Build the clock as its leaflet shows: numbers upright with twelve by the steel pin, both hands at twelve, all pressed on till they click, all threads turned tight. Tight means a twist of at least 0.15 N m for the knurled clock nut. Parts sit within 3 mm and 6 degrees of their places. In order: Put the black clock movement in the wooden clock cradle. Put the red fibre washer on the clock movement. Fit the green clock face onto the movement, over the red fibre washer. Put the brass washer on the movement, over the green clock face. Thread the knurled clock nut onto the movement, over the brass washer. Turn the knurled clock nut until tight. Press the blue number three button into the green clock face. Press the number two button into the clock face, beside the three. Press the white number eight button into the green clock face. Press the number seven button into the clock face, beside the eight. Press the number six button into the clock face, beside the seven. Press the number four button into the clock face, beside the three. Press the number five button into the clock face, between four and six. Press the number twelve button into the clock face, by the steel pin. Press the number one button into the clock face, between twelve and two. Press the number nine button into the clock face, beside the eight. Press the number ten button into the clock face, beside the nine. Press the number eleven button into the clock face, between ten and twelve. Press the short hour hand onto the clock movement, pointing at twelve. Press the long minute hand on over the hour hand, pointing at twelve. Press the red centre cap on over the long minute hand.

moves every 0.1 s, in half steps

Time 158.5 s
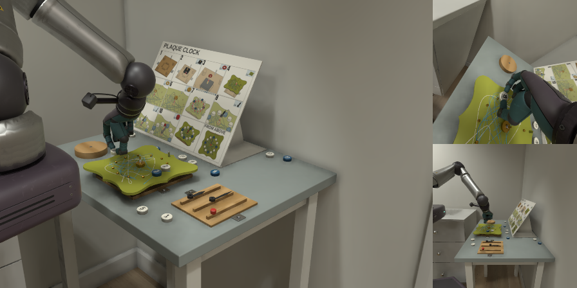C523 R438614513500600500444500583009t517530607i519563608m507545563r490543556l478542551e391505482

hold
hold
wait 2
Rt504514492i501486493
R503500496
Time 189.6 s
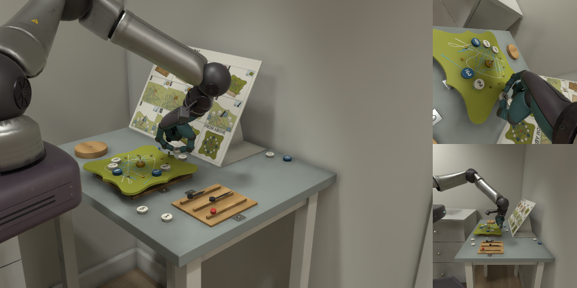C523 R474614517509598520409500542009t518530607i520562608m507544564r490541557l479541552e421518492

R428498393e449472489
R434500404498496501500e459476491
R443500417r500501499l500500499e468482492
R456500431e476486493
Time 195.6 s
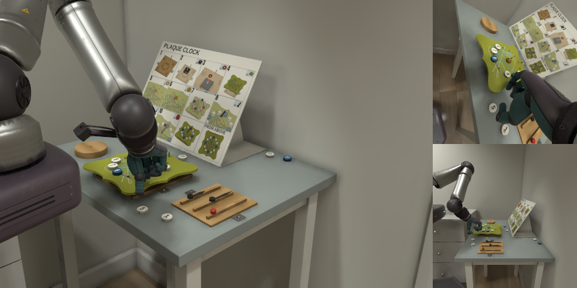C523 R461617472504600502501497600020t516523606i517572608m507544574r490540566l479539560e416507487

R504512473498548505500
R504516473498546505500
R504518477499542503500
R503520480499538503500
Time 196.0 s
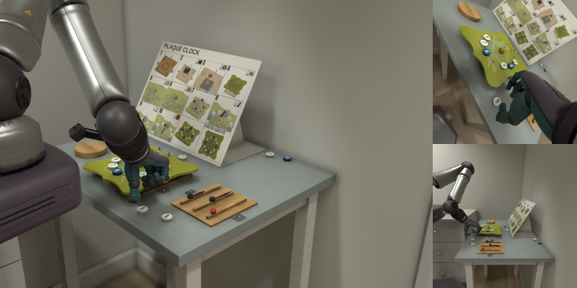C523 R461620468501600501527499596020t516523606i517572608m507544574r490540566l479539560e417507487

R502518487499532503500
R501516490499526503500
R502512495500518500500
R500510496500512500500
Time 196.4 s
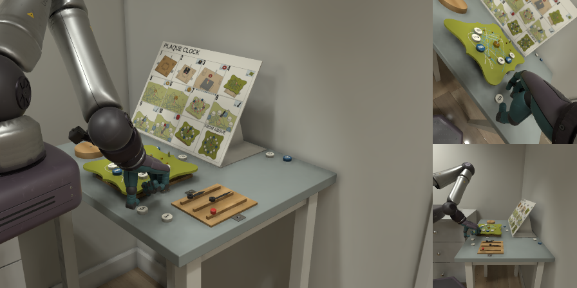C523 R461622467500600501541499591020t516523606i517572608m507544574r490540566l479539560e417508488

hold
R499502498
hold
hold
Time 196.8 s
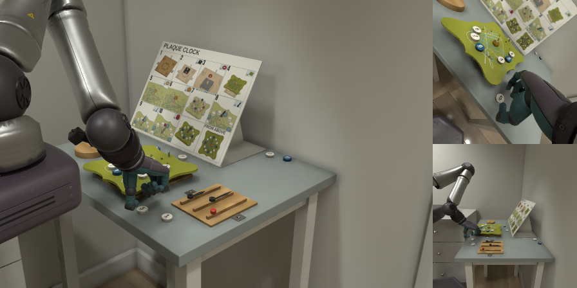C523 R461623467500600500542499591020t516523606i517572608m507544574r490540566l479539560e416509488

hold
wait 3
R501508497e499514507
R502516499e502522512
R502524499e506532515
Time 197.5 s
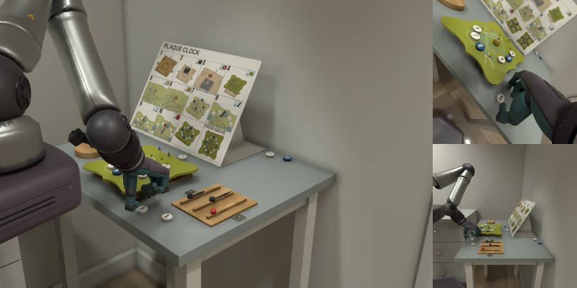C523 R461624467500600500542500591020t516523606i517572608m507544574r490540566l479539560e416510489

R502526499500502500500e508532514
R501524497e507530512
R502518499t501505500i501495500e505524509
R502512499
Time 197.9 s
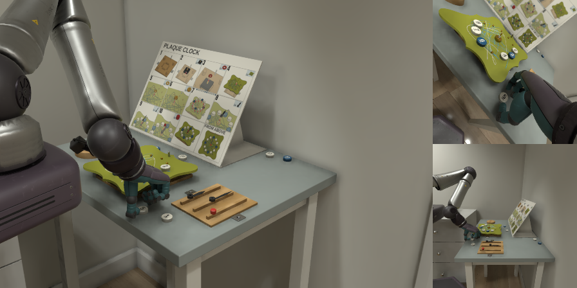C523 R461628467500600500543500590019t517524606i517571608m507544574r490540566l479539560e417515491

Ri500495500
Ri500495500
Rt500501500i500495500
Rt500502500i501495500
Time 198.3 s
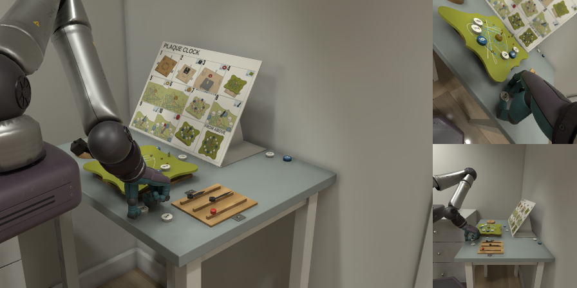C523 R462629467500600500543500590012t517527607i518564608m507544574r490540566l479539560e418516491

Rt500500499i500499499
Rt500504498i501496498m500500498r500501498l500501498
Rt500508497i501493496m500500497r500500497l501500497
R501494497t501511495i502489494m500500497r500500497l501501497
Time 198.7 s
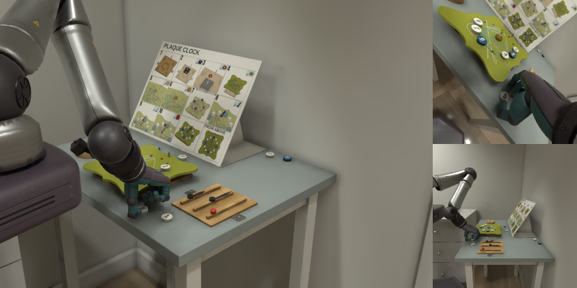C523 R462629467500600500543500590010t517529606i518563607m507544572r490540564l479539558e418516491

R501486497t501511495i502489494m500500497r500500497l501501497
R499474498t502513495i503486494m500500497r500500497
R498460501m500500497r500500497l500500498
R492446515i502486493m500500497r500500497l500500498
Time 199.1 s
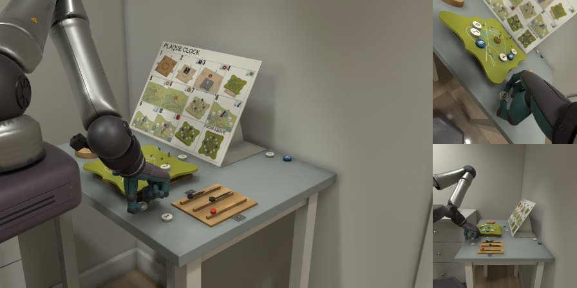C523 R461627467500600500543500590009t518530606i519563608m507544569r490540561l479540555e416512490

R483436532500498500500t501513494m500500497l500500498e440402444
R473438556m500500497r500501498l500501498e419398430
R463452575500496500500e413412429
R461470583m500500497r500501498l500501498e421436438
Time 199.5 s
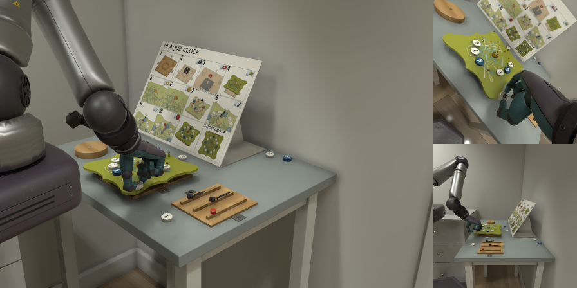C523 R458616475500600500542500591009t518530607i518562608m507544565r490541558l479541552e405496480

R462484580e436460453
R467492568500498500500e451476465
R472496556m500501499r499502499
R478498544
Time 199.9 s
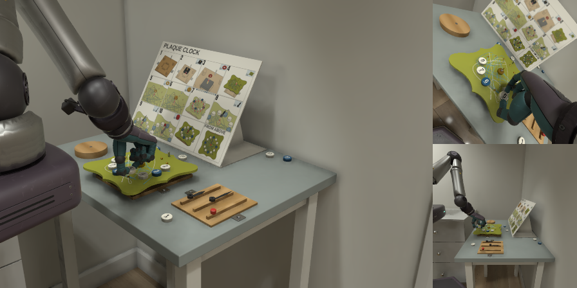C523 R452614488500600500541500591009t518530607i518562608m507544563r490542556l478541551e396490473

R485500531
R492500518
hold
R498498501
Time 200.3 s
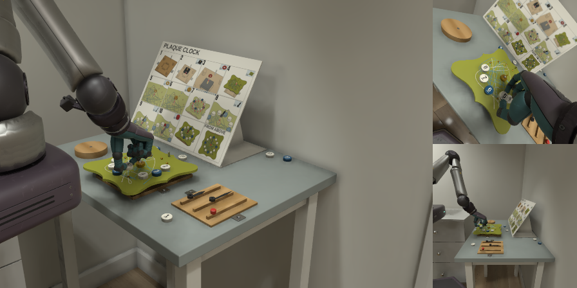C523 R450614492500600500541500591009t518530607i518562608m507545562r490543556l478541551e394489471

hold
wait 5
R502504499498498501500
R502508499494496501500
R502516499489492501500
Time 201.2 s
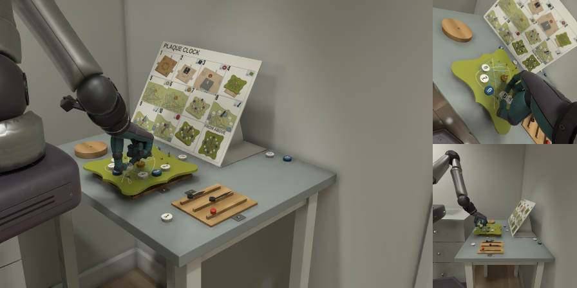C523 R450615492500600499540501592009t518530607i518562608m507545562r490543556l478541551e395490472

R502520499485490501500
R503520496487492500500
R502516499489494501500
R501516497
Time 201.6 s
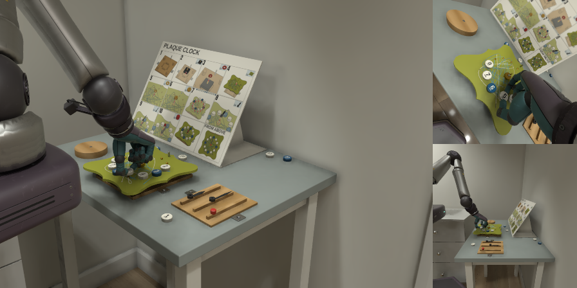C523 R450618492500600491536508593009t518530607i518562608m507545562r490543556l478541551e397490473

R501518497
R501518497
R501516497
R501512497
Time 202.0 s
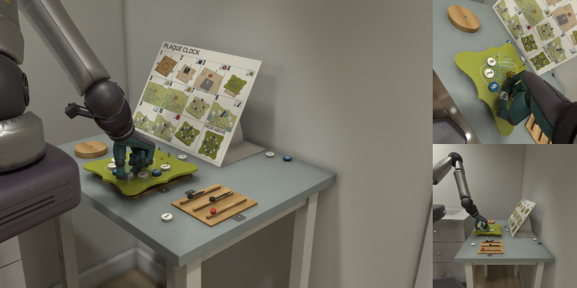C523 R450620492499600490535509593009t518530607i518562608m507545562r490543556l478541551e398492475

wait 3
R500510500
hold
hold
R502504499
R501500497t500510496i502489496
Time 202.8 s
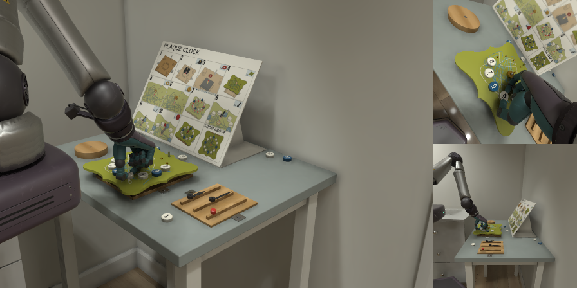C523 R450620492499600490535509593009t519530606i518563607m507545562r490543556l478541551e398492475

Rt500503499i501496499
R501500497t500499500i500501500
Rt500496500i500503500
Rt499494500i499505500
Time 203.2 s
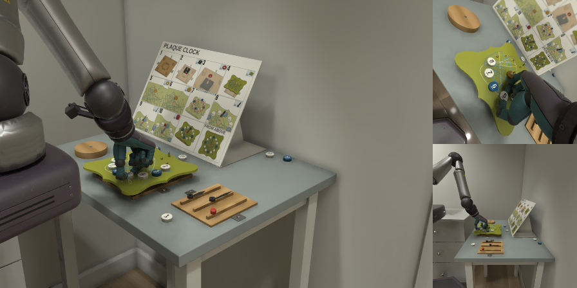C523 R450620492499600490535509593012t519528606i518564607m507545562r490543556l478541551e398492475

Rt499493501i499507500m500499505r500498504l500500503
Rt499497500i499505500m500498507r500499504l500499503
Ri499504500m500498508r500498507l501498506
R499498498m500500506l500499503
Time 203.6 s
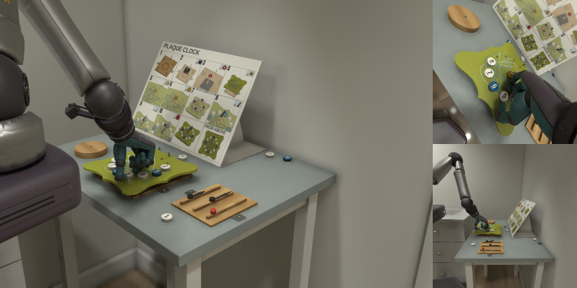C523 R450621492499600490535509593019t518523607i517571607m507543569r490541561l478540555e398492475

R501488497m500501505r500500503l500500503e495492491
R505478497502498499500t499499500i500502500r500500502l500500502
R524468498503494496500i500501500r500500502
R550464500502488492500i500499500r500500502
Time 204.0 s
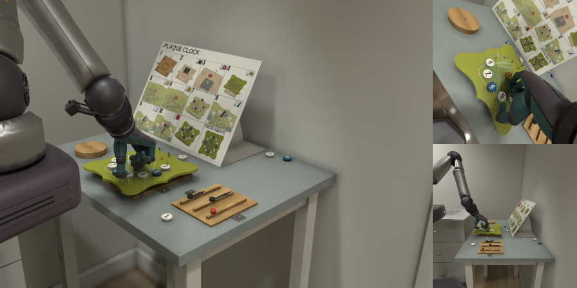C523 R451618492500600491534509594021t517522606i517573607m507544574r490540565l478540558e398490473

R583470502502480487500i500499500l501500501
R608480503503474485500r500500501e564518529
R626490502505472484500
R634496500505474484500
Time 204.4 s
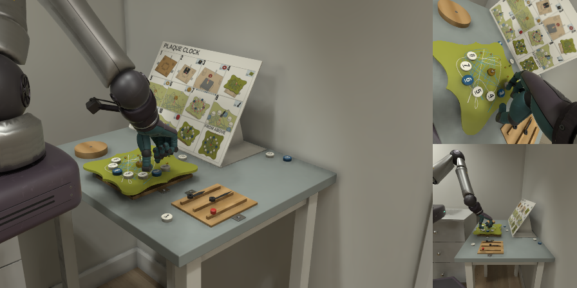C523 R464614493508599492524505597021t517522606i517572607m507544574r490540566l479540559e408491476

R637498501505474484500
R635500502504474482500e592550534
R636500508506474481500e590554531
R634500516506474481500e589556525
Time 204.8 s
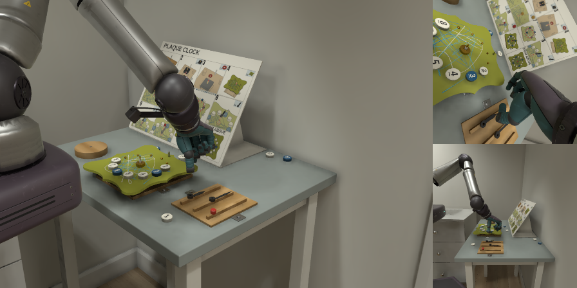C523 R490614494520598497507501600021t517522606i517572607m507544574r490540566l479540559e423499482

R629500532507472483500e586556519
R623498547507472483500e578554514
R615498565505472484500e568554513
R607498579504474482500e560554510
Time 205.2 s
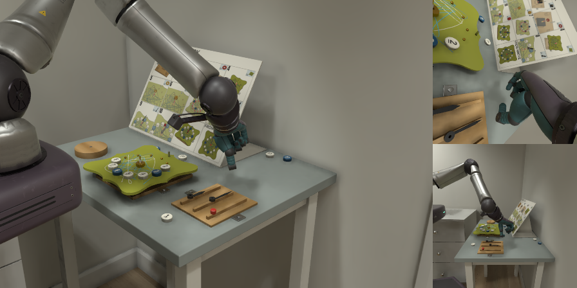C523 R512614502529596504491498600021t517522606i517572607m507544574r490540566l479540559e437508485

R597500591504474482500e555554509
R593500595506474481500e554558507
R590500599507474483500e557560503
R590498599507474483500e561564499
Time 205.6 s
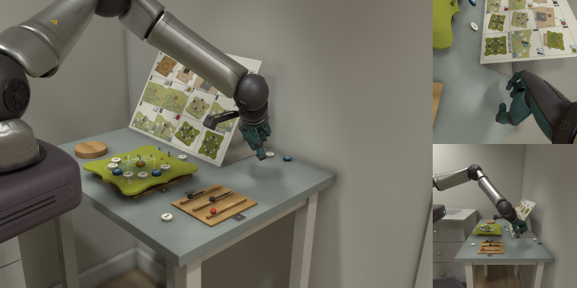C523 R528614518537592511476498597021t517522606i517572607m507544574r490540566l479540559e446517487

R588500598507474483500e565568494
R583504594507474483500
R575510584507474483500
R564518572507476483500
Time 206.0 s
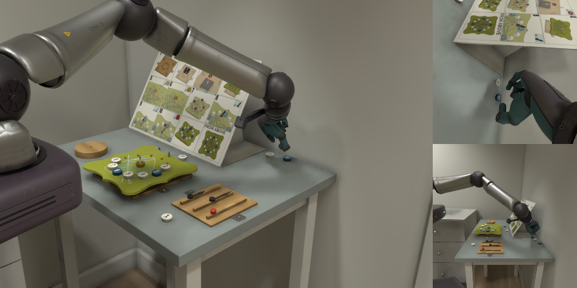C523 R543615534543588519461499592021t517522606i517572607m507544574r490540566l479540559e457529485

R548528554506480485500
R533536536505484488500
R519534522
R510528510503494494500
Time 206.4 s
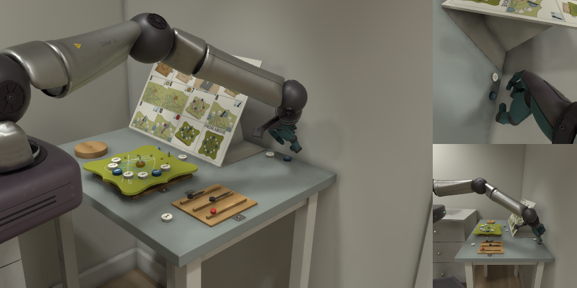C523 R550620542546585526452500588021t517522606i517572607m507544574r490540566l479540559e465539482

R504516503503496496500
hold
hold
hold
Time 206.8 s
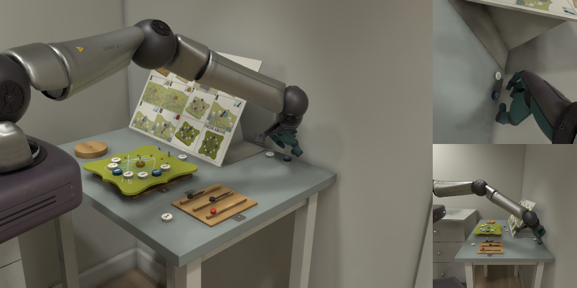C523 R550622542547584527450500587021t517522606i517572607m507544574r490540566l479540559e466541481

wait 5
R499506498
R497514499
R497524499
R500526500
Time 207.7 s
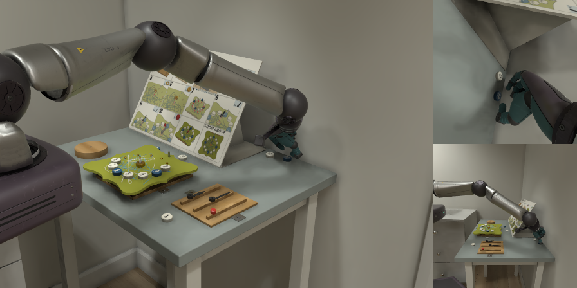C523 R550624542547584527450500587021t517522606i517572607m507544574r490540566l479540559e466542481

R499524498
R499518498t501505500i501495500
R499510498
R501504497500502500500i500495500
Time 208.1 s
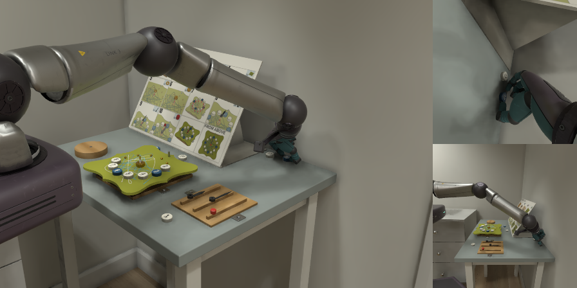C523 R550628543547584527450500587016t517525606i517568607m507544574r490540566l479540559e467544481

Rt500502500i500495500
Ri500495500
Rt500502500i500495500
Rt500500499i500499499
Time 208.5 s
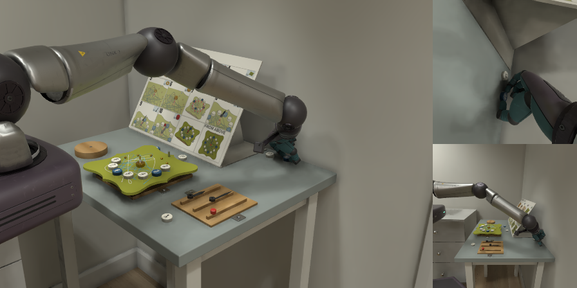C523 R550628543547584527451500587012t517527607i518563608m507544574r490540566l479540559e467545481

Rt501504498i501497498m500500498r500500498l500500499
Rt500507497i501494497m500500497r500500497l500500497
R499494498t501511496i502490495m500500497r500500497
R499484498t501511495i502488494m500500497r500500497l501500498
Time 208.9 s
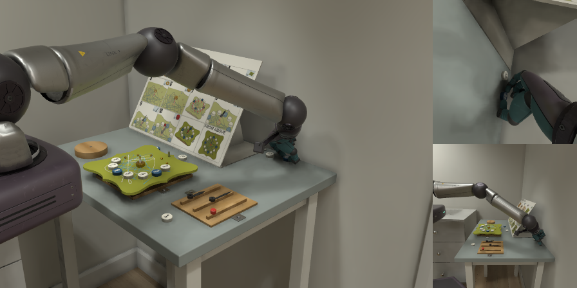C523 R550628543547584527451500587010t517529606i518563607m507544571r490540563l479540557e467545481

R494472494t501513495i502486494m500500497r500500497l501501498
R485462485m500500497r500500497l501501498
R475460475i503485493m500500497r500500497l500500498
R462464464m500500497r500501497l500500498
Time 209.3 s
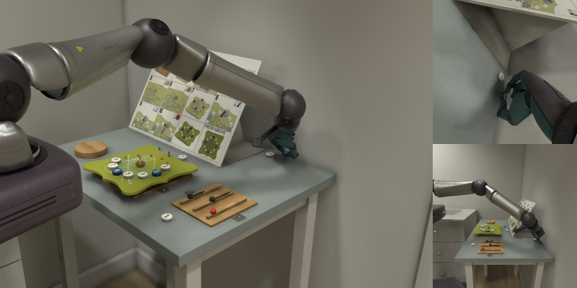C523 R549623541548584527451500587009t517529607i518563608m507544567r490540560l479540554e464539482

R451472456500498500500
R443476449500496500500m500500497r500501498l500501498
R432480442500492500500e451448515
R419478430498490501500e449446514
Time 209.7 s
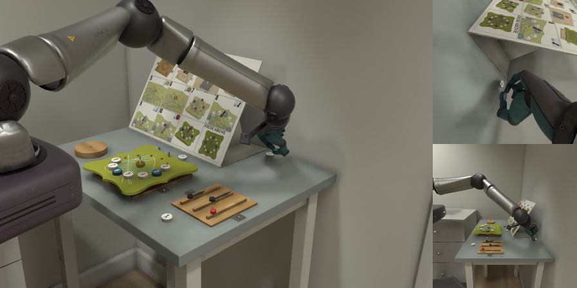C523 R540619533547583528449500586009t517529607i518563608m507544564r490541557l478541552e457530485

R408478423498488501500m500501499r500501499l500501499e445444512
R400478418498486501500e445442507
R395480420500486500500e446444505
R388480429501486502500e442446502
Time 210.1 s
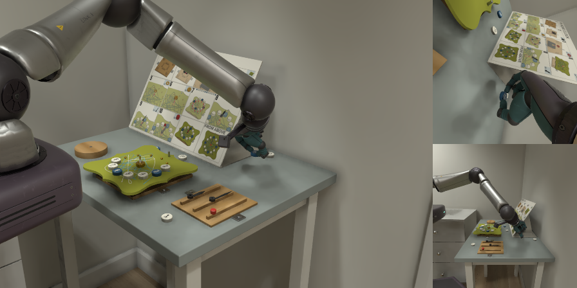C523 R524615520545583531443500582010t517529607i518563608m507545563r490542557l478542551e447520487

R382484446499486503500
R375488470499486503500
R371494493498486501500
R369496510498486501500
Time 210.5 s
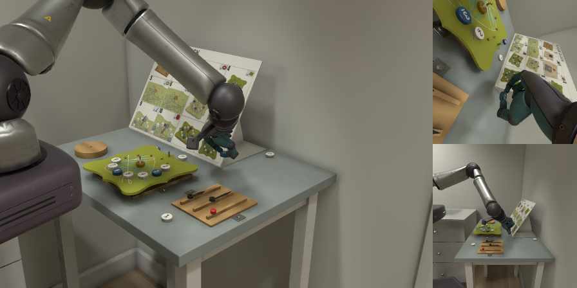C523 R504613514542584535437499578010t517529607i518563608m507545563r490542556l478542551e436511487

R370498521498486501500e412470502
R374498523500486500500e413474499
R383500520500488500500e420478496
R396500518500488500500e430480493
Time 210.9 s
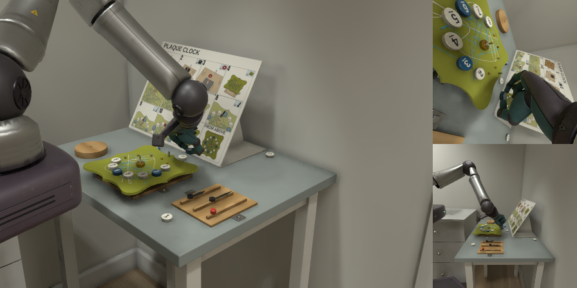C523 R482613518540584538431500573010t517529607i518563608m507545563r490542556l478542551e422506487

R412500514499490503500
R427498512499492503500
R446498509
R462498505500496500500
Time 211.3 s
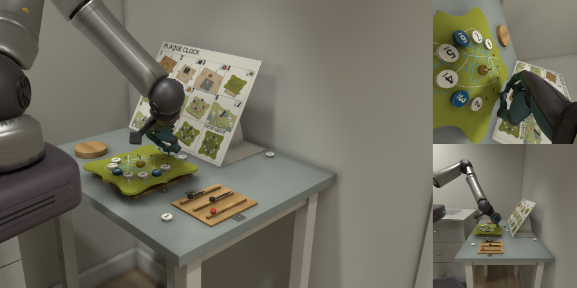C523 R470613521537584539428500569010t517529607i518563608m507545563r490542556l478542551e413503485

R476498502
hold
hold
hold
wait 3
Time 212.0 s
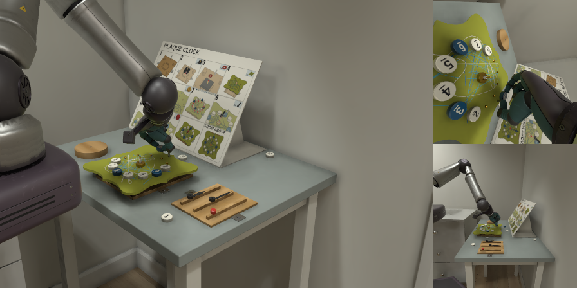C523 R466613521537584540427500568010t517529607i518563608m507545563r490542556l478542551e411503485

R501510497501500497500
R501520497503502496500
R501526497502502495500
R501526497
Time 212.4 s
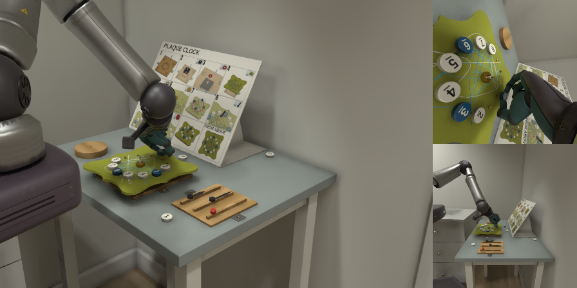C523 R466616521539583540428501569010t517529607i518563608m507545563r490542556l478542551e411505486

R501522497
R501520497
R501518497
R499516498
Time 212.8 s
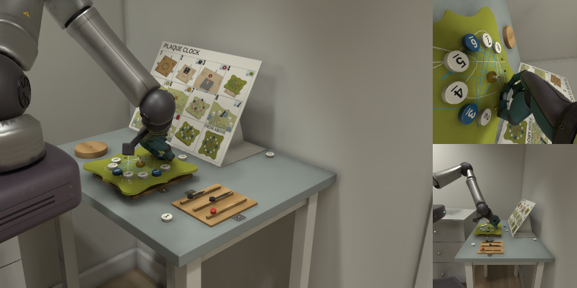C523 R466619521540583540428501569010t517529607i518563608m507545563r490542556l478542551e412507487

Rt502513494r499501499
hold
R499510498500500500500
hold
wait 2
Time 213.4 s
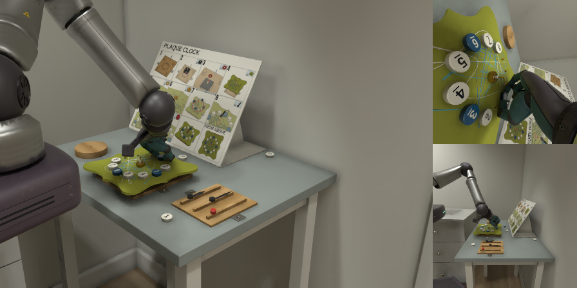C523 R466620521540582540428501569010t517529607i518563608m507545563r490543556l478542551e412508488

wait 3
R499504498
R500500500t503510496i502489494
Rt501503499i501496499
Rt500499500i500501500
R499500498t499497500i499503500
Rt499495500i499505500
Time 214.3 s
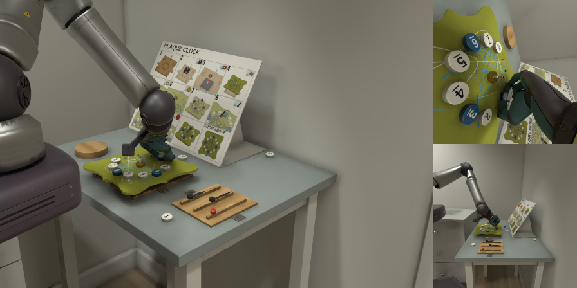C523 R466620521540583540428501569012t517528607i518564608m507545563r490543556l478542551e412508487

Rt499492501i499508500m500499505r500498504l501498503
Rt500494500i499505500m500499506r500499504l500499503
R501498497t500499499m500500506r500498507l500499504
R501496497m499500506l500499502e494504501
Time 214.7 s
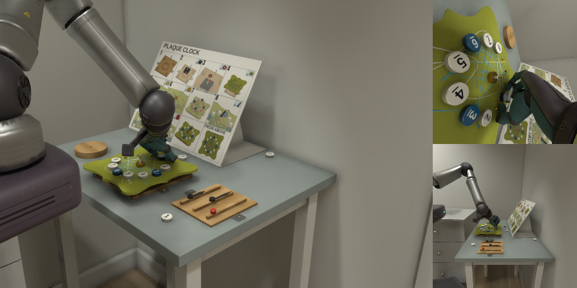C523 R466620522540583540428501569022t516521607i517571608m507544568r490541560l478541554e412508487

R501488497m499499505r500500503l500500502
R501478490498498501500i500501499r500500502l501499504
R505474472495494503500r500500502l501499503
R507476451489486506500l501499503
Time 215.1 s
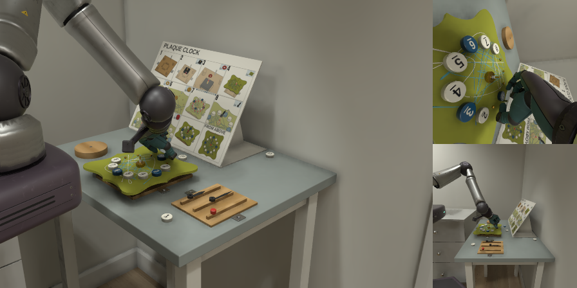C523 R466617520539583540427501568020t516522606i517572607m506543574r490540565l478539558e411506486

R512484430483478507500r500500501
R516488416478470510500
R519492401474466512500
R518494387471464514500e547512506
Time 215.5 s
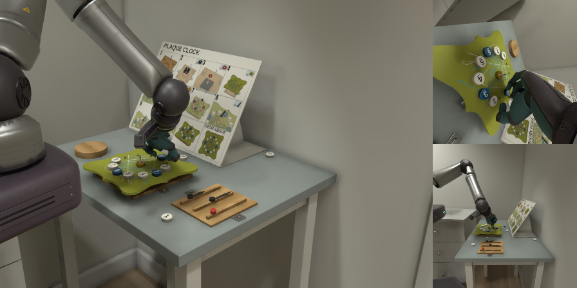C523 R468615510531588536419504559020t516523606i517572607m506543574r490540566l479539560e417504486

R520498378470464512500e548520508
R520498373470462512500e549526510
R522498372471462514500e551528511
R521498375469462514500
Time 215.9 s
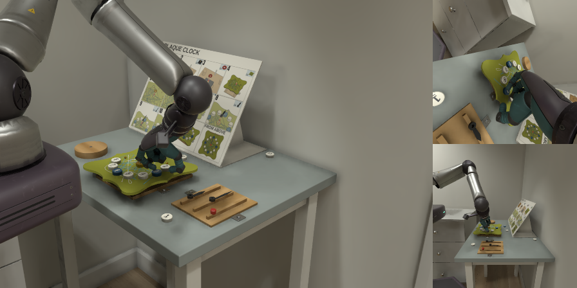C523 R471615487517595525407507537020t516523606i517572607m506543574r490540566l479539560e425507487

R520502382469462514500
R518506395470464512500
R515514410474466512500
R511520428476470511500
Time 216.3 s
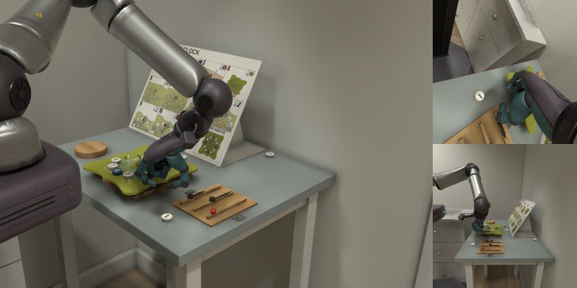C523 R473616469506599512401504516020t516523606i517572607m506543574r490540566l479539560e432513488

R509528445480476509500
R508532459483480507500
R504532473489486504500
R501526486492490502500
